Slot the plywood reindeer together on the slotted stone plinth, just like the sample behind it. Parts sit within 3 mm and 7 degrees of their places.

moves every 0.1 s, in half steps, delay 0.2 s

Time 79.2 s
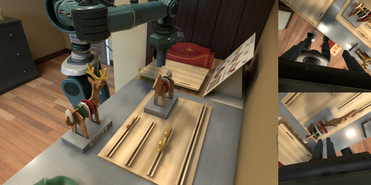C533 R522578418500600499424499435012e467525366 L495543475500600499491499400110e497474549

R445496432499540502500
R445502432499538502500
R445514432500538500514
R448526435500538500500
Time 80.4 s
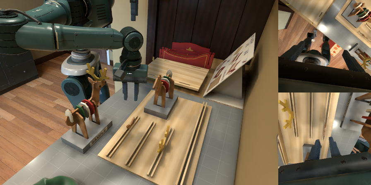C533 R493596381499600500401499514026e421530359 L495542475500600499491499400110e497474549

R495578493500534500500
R496564498500522500500
R500542500498512499500
R500520500
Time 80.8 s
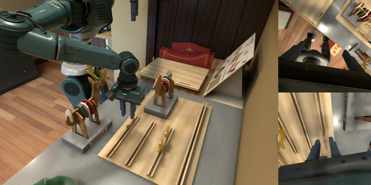C533 R491614379499600500408499540026e423530359 L495543475500600499491499400110e497474549

hold
hold
hold
hold
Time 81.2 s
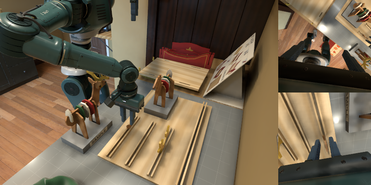C533 R490620379499600499411500545026e426531359 L495543475500600499491499400110e497474549

R503518499
R503538499501500498500
R501542498
R500530500
R500516500
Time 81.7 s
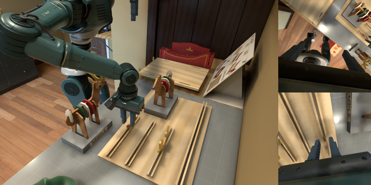C533 R491623378500600499411500545026e428532358 L495543475500600499491499400110e497474549

hold
hold
R500498500500500500474
hold
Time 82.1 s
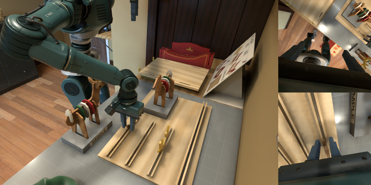C533 R491628378500600499411500545026e429532358 L495543475500600499491499400110e497474549

hold
hold
hold
hold
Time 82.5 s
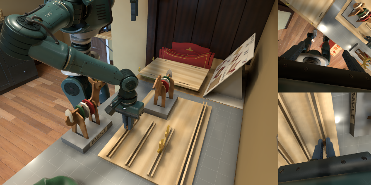C533 R491627378500600499411500545006e429532358 L495543475500600499491499400110e497474549

R500498500
R500484500
R502464501500496500500
R502446501500486500500
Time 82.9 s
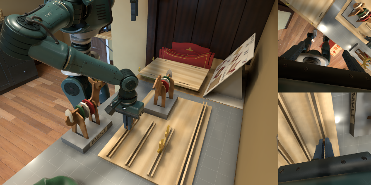C533 R491627378500600500411500545005e429532358 L495543475500600499491499400110e497474549

R503436504500474500500
R505434503500466500500
R506436505499462502500
R510438507500462500500
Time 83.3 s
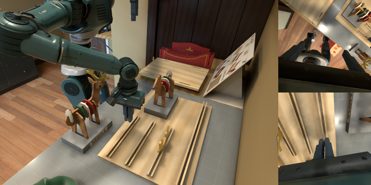C533 R491617379500600500407501536005e425531359 L495543475500600499491499400110e497474549

R512440508500462500500
R515442510500462500500
R519442512499462502500
R521444515499462502500
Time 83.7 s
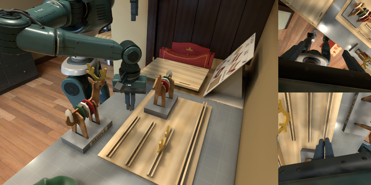C533 R493602380500600500400500506005e422529359 L495543475500600499491499400110e497474549

R523446516500462500500
R527448518500462500500
R532450521500462500500
R535452524500462500500
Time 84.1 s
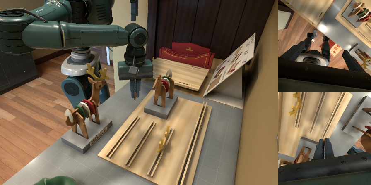C533 R497592383500600499402500482005e426529359 L495543475500600499491499400110e497474549

R537456525500462500500e549492500
R540460527500462500500e553486502 Le503496499
R542464528499462502500
R544464529500462500500
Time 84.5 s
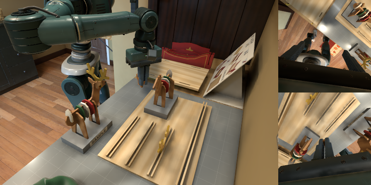C533 R504581388500600500410500455005e434529358 L495542475500600499491499400110e497473549

R544466529500462500500
R545468530500462500500
R546472532500462500500e559480516
R548482533500462500500e558480518
